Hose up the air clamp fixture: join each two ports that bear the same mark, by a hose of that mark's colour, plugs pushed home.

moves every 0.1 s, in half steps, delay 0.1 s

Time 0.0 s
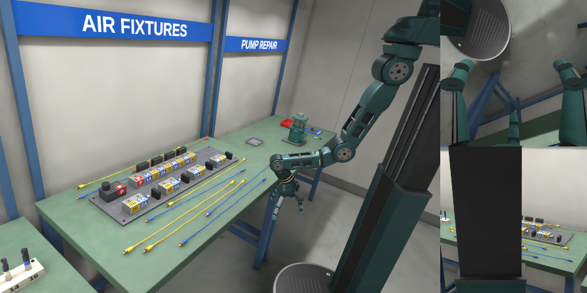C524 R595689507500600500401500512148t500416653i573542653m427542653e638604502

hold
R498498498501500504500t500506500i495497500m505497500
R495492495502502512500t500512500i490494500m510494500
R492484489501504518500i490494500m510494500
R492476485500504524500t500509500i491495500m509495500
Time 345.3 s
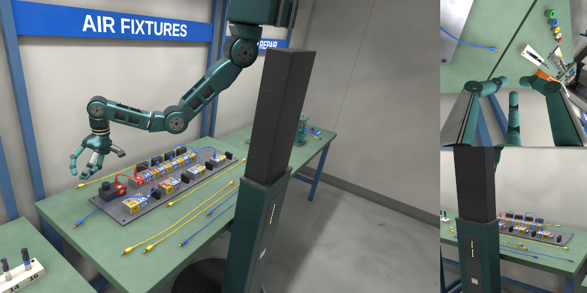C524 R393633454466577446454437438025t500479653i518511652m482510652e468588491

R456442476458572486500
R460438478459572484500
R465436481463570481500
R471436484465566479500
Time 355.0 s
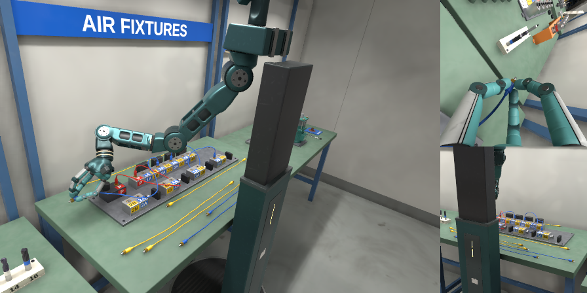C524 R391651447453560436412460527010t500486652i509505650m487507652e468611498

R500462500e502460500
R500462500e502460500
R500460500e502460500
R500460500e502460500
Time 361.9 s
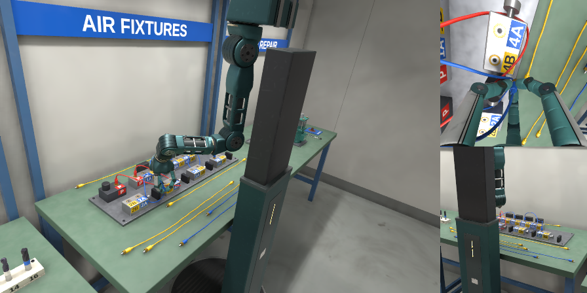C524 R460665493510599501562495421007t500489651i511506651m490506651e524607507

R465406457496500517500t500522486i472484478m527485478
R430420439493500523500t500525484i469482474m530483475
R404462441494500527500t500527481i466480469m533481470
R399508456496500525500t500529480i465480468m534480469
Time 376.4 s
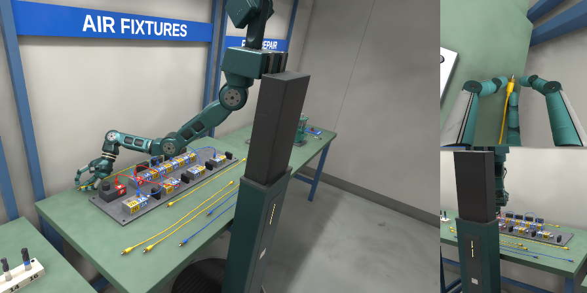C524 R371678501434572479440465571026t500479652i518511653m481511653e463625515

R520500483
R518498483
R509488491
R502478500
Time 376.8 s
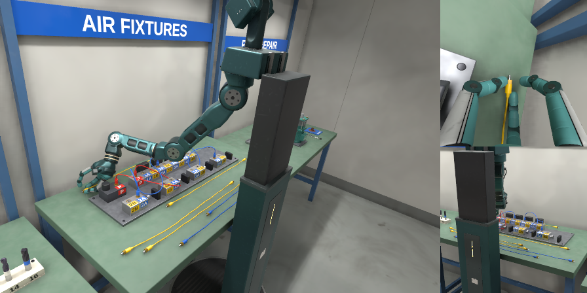C524 R375677497434572479439465571026t500479652i518511653m481511653e468629513

R503464506
R511458506
R511470504
hold
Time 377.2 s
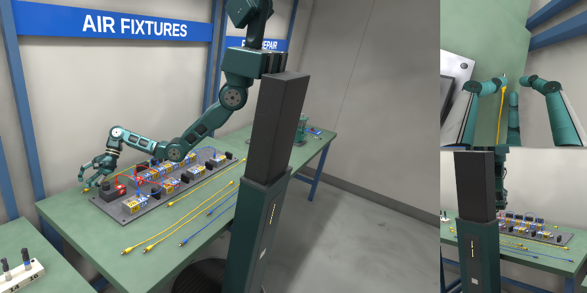C524 R377670498434572479439465571026t500479652i518511653m481511653e469629513

hold
hold
hold
hold
hold
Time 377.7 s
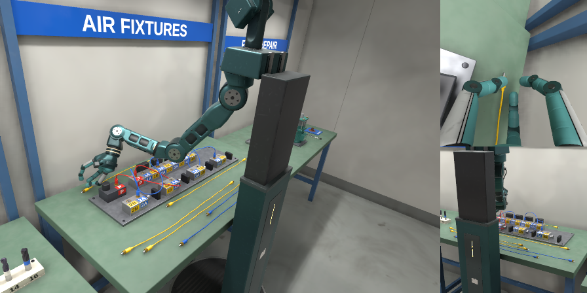C524 R377670498434572479439465571026t500479652i518511653m481511653e469630513

R489478496500498502500
R476454491502494502500
R459428482507488503500
R446416474513482504500
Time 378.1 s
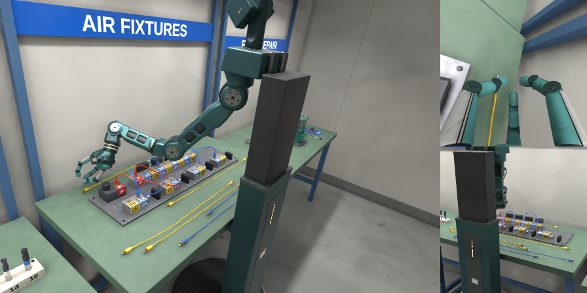C524 R374664497434572478438464569026t500478652i518511653m481511653e467628513

R440414464522466513500
R446426459531450520500
R460448461536440525500
R473466468536436525500
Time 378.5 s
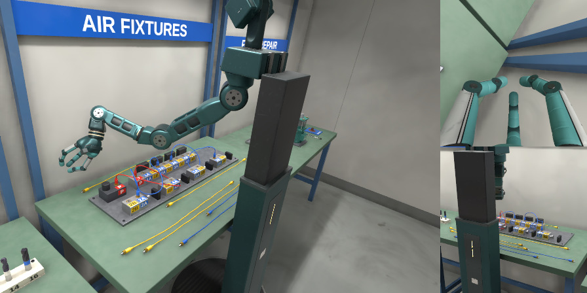C524 R362647489433569472427446542026t500478652i518511653m481511653e454615510

R487482478536436525500
R495488482536436523500
R502494488537434521500
R505490491537432519500
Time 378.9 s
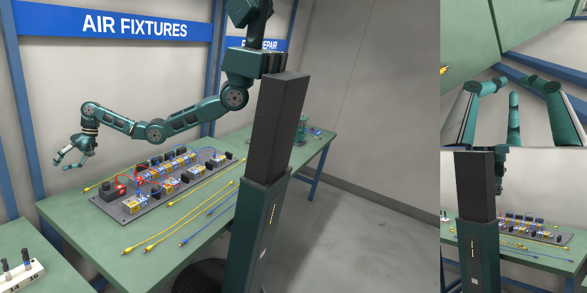C524 R360643484437566459430429492026t500478652i518511653m481511653e448608506

R508492499537432517500
R510490503539432517500
R513490506539432515500
R513492506538432513500
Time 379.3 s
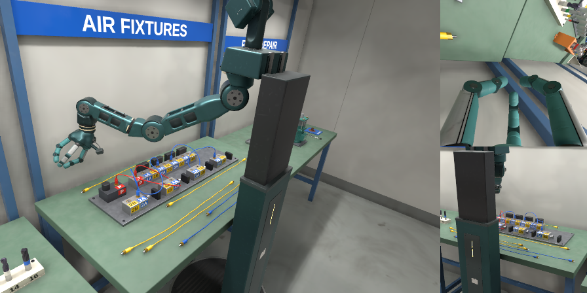C524 R362642484452572450456430443026t500478652i518511653m481511653e446604504

R513494508538432511500
R513494508540434510500
R512496510540434508500
R512500510540432508500
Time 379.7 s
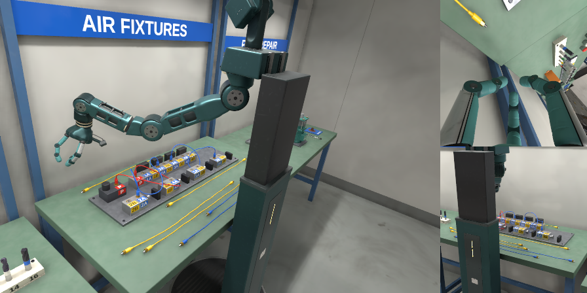C524 R365641486470582452496449414026t500478652i518511653m481511653e445602502

R514504512539432506500
R514508512539432506500
R514516512539432504500
R516524514541432504500
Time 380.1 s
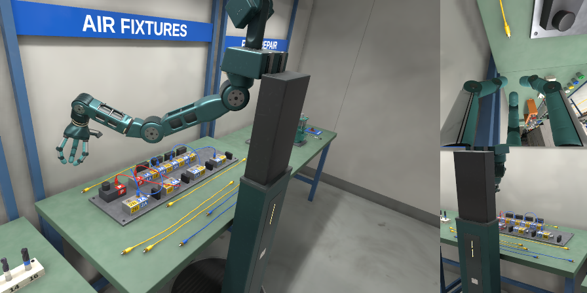C524 R368642489486593466542475413026t500478652i518511653m481511653e446603499

R519538517541432502500
R519552519538434500500
R524574525532440497500
R526592528526448496500
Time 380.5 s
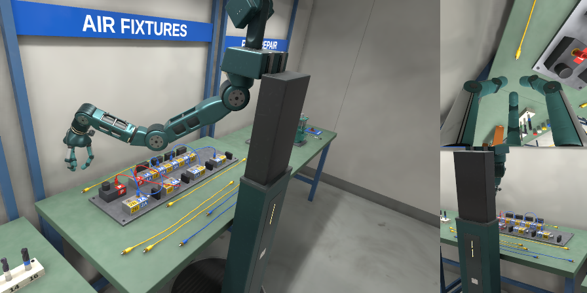C524 R372651493496599490579497439026t500478652i518511653m481511653e450610496

R524592527516462496500
R519576519508478497500
R510554511504490499500
R504536501
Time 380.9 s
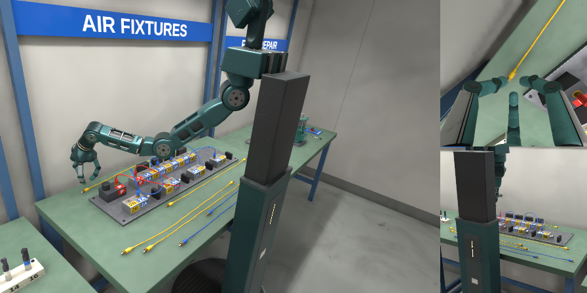C524 R377668498500600500591500459026t500478652i518511653m481511653e457619498

R500520498
hold
R500502500
hold
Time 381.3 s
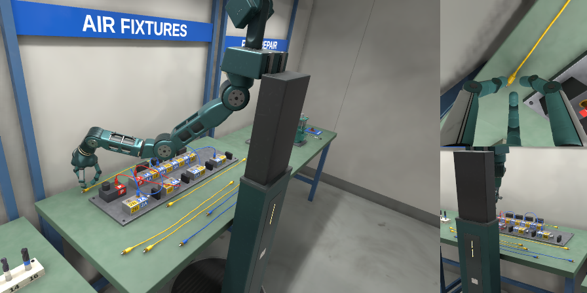C524 R377672498500600500592500460026t500478652i518511653m481511653e458620498

hold
R500512500500506500500
R500524498500512498500
R500530498500510498500
R500528498
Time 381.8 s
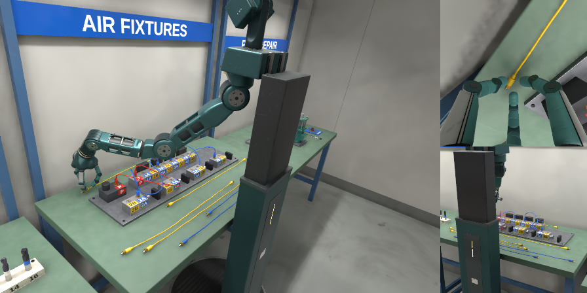C524 R377675498500600500589500455026t500478652i518511653m481511653e458620498

R500522500
R500514500
R500506500
hold
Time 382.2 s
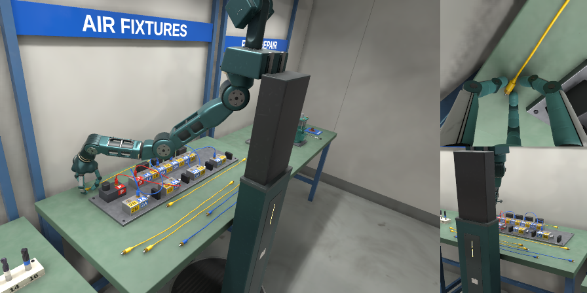C524 R377679498500600500589500455026t500478652i518511652m481511652e458619498

Rt500502500i498499500m502499500
Rt500505500i496497500m504498500
hold
Rt500505500i496497500m504497500
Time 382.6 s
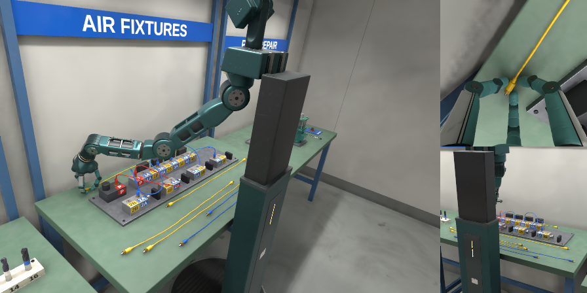C524 R377679498500600500589500455021t500481652i516509653m483510652e458619498

Rt500505500i496497500m504497500
Rt500499500i496497500m501500500
Rt500499500i498499500
Rt500505498i495497497m506496497
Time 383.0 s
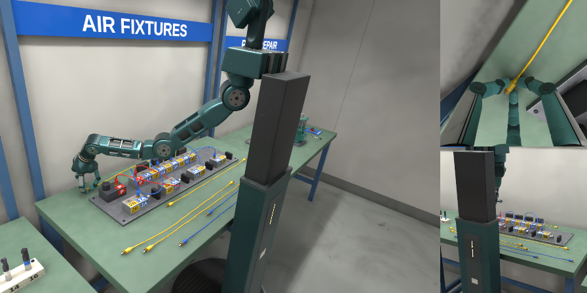C524 R377679498500600500589500455016t500483653i513507653m485509653e458619498

Rt500511496i492495495m511493495
Rt500513494i488493492m514491492
Ri488493492
Ri488493493m513493493
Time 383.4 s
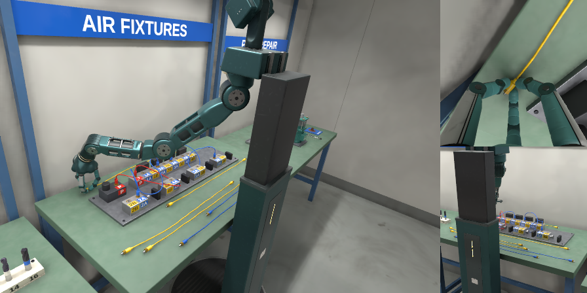C524 R377679498500600500589500455010t500484653i510506651m489507651e458619498

hold
R500500500
R500494500
R500482500t500511495i491495495m508496496
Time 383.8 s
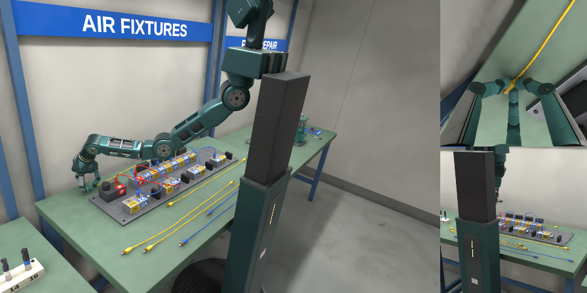C524 R377679498500600500589500455009t500484653i509505651m490506650e458619498

R498470500t500509496i494496496m505497497
R500468500
R500470500
R500482500
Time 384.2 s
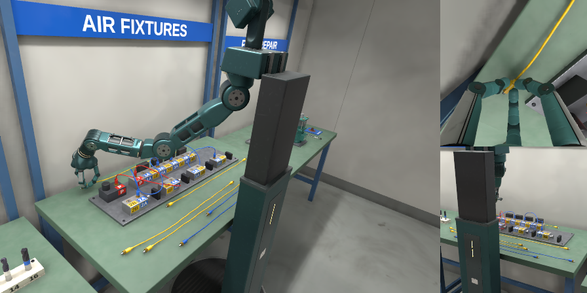C524 R377674498500600500589500455009t500484653i509505651m491505650e458619498

hold
hold
hold
R493474497500502502500
R487448492503508504500
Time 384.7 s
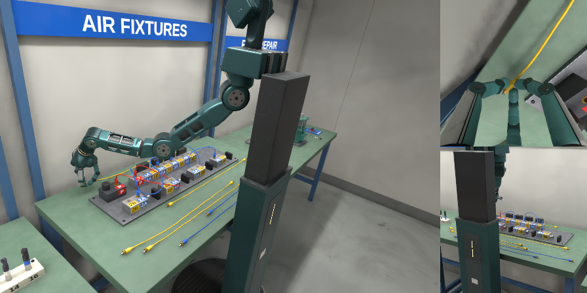C524 R377672498501600500589499455009t500484653i509505651m491505650e457619498

R475418483503518506500
R469412480503528508500
R472442490501546506500
R487494506498560500500
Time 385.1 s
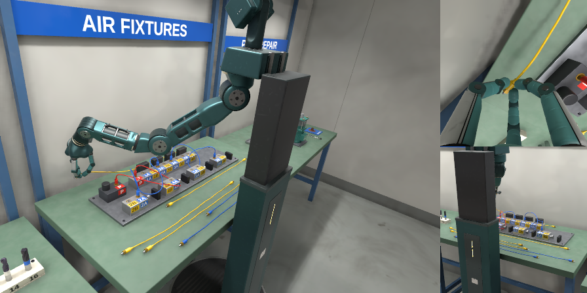C524 R372658495496600502583504444009t500484653i509505651m491505650e453613495

R505552519497554494500
R520590523497536494500
R523600519497518494500
R518584512498508498500
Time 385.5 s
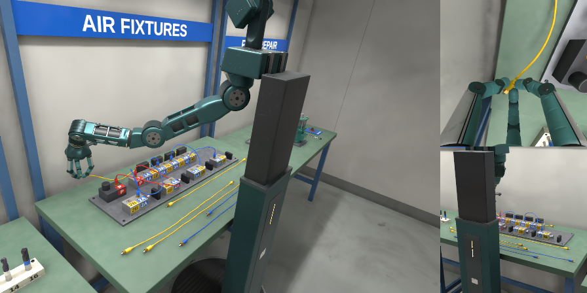C524 R372665498499600501559501419009t500484653i509505651m491505650e448606493

R507556505
R502536502500502500500t500510496i492496496m507496497
R500516498t500507497i496498498m503498498
R500506500t500500498i504502500m496502500
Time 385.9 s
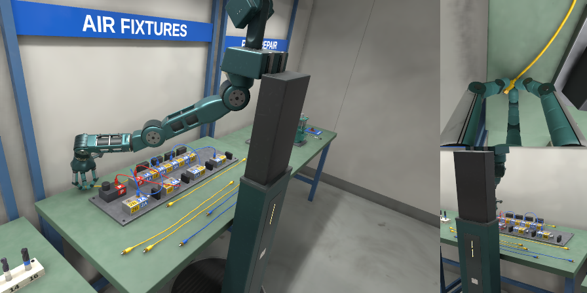C524 R374679499500600500555500417009t500483653i509505651m491505650e447604494

Rt500496500i508505502m491505502
Rt500495500i509505502m491505503
R500500500i509505502m491505503
Ri504502501m497502501
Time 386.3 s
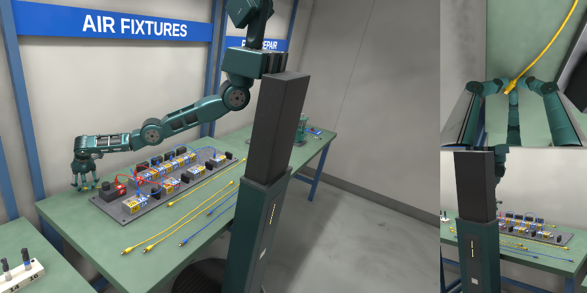C524 R374679499500600500555500417020t500480653i515509652m484509652e447604494

Rt500499500
Ri499500500
R500492500
R500484500
R500476500
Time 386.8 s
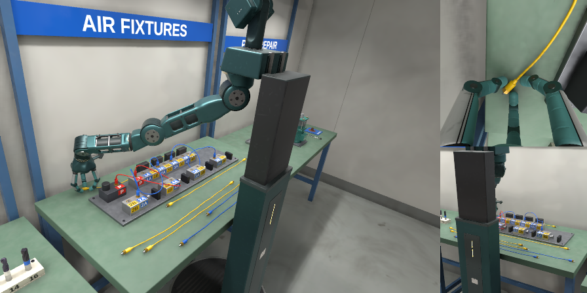C524 R374679499500600500555500417027t500478653i519511653m481511653e447604494

R502472500
R500472500
R500478500
R500488500
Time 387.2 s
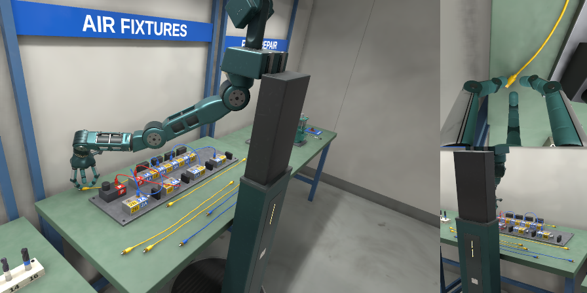C524 R374673499500600500555500417027t500478653i519511653m481511653e449607494

Rt500501500
hold
hold
R493474495496504503500
R486446486492512503500
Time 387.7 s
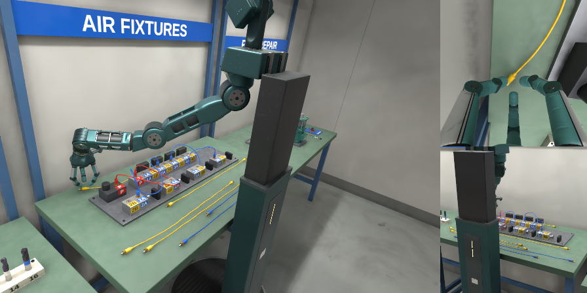C524 R374672499500600500555500417026t500479653i519511653m481511653e449607494

R474416475485526506500
R469402466475540510500
R470408464465554511500
R477426469457562510500
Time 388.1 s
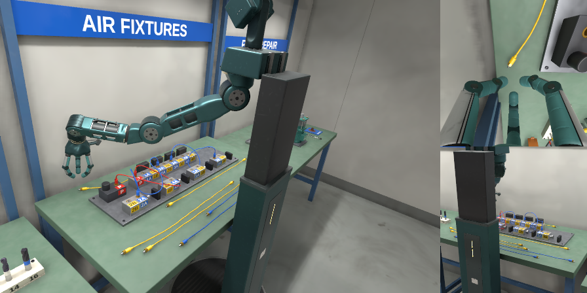C524 R369657494494599490540493409026t500479653i519511653m481511653e445600494

R482444476453564509500
R486460484451564507500
R486472490447564508500
R491480493446562506500
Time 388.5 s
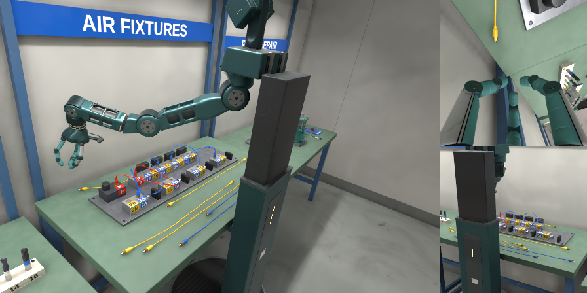C524 R365644488477591465498463407026t500479653i519511653m481511653e443596498

R495486497446562506500
R496488501446562506500
R501492504446562506500
R503492508446562504500
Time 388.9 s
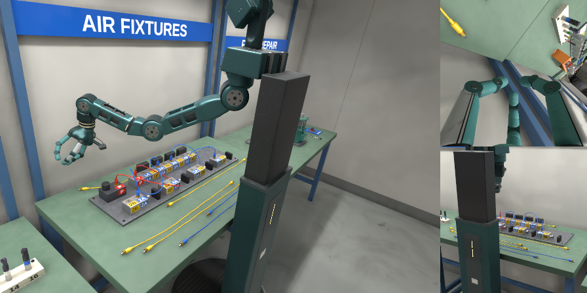C524 R363640486453572449464431437026t500479653i518511653m481511653e447605505

R508492513445560498500
R509490521445560494500
R510490529446560488500
R511494535446558480500
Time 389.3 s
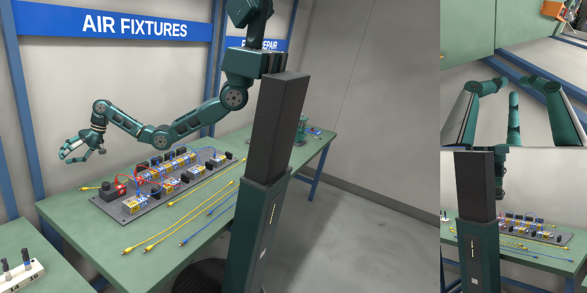C524 R363637489430552451446417488026t500479653i518511653m481511653e455617510

R517504544445556472500
R523522549447552467500
R537556547454542464500
R552590541461532467500
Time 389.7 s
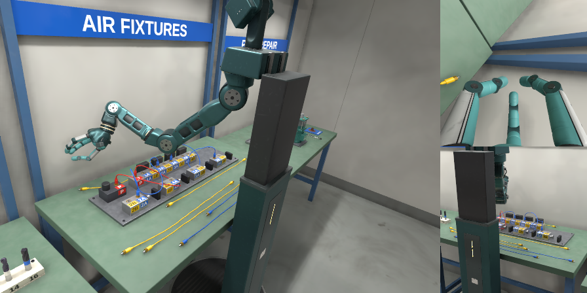C524 R366638498422550462438434542026t500479653i519511653m481511653e461622516

R560610526472520478500
R560612511482512486500
R544598500491506493500
R526582496
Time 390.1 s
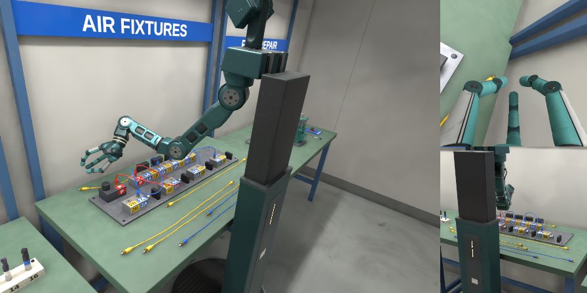C524 R378659504425556464437457564026t500479653i518511653m481511653e472631519

R507558495
R497538496500500500500
R493518497
R496508499
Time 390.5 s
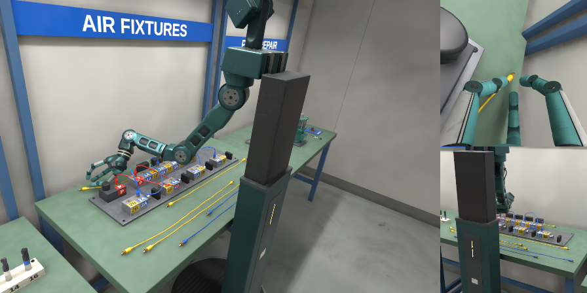C524 R381672503425556464437459566026t500479653i518511653m481511653e476634518

hold
hold
hold
R485508494500504500500
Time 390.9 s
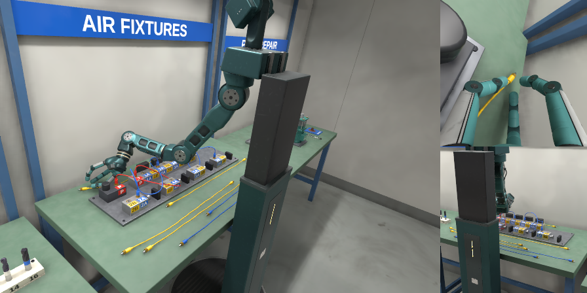C524 R380673503425556464437459566026t500479653i518511653m481511653e476633518

R472518488500508500500
R470524486
R476522489
R485516494
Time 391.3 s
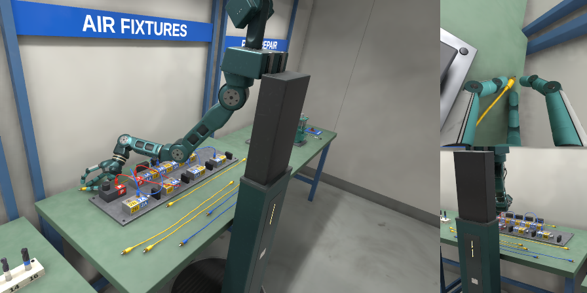C524 R375677501424556466439459568026t500479653i518511653m481511653e473632517

R492508497t500503500i497498500m503498500
R500506500t500505500i495497500m504497500
hold
R502506500t500505500i495497500m504497500
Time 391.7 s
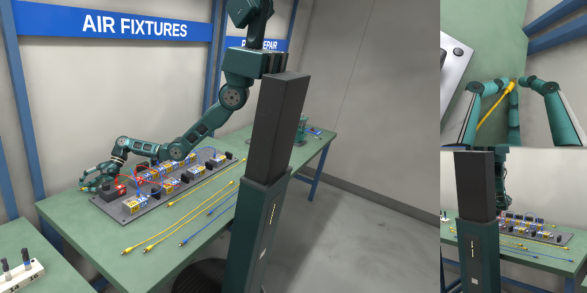C524 R374678500424556466439458568018t500483652i516509653m485509652e471630517

Rt500502499i496498498m503498498
Rt500505498i493496496m507496497
Rt500508496i490494494m511494494
Rm510494495
